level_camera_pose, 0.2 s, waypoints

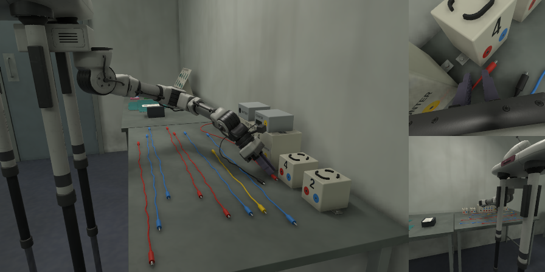R 227 398 898, 64 72 -28, -40 0 -92, 20. Base. Camera 1239, 0 29 96, 100 1 0
R557599474564572472460500408020 B500500500

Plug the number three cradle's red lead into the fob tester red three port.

R557599474564572472460500408003
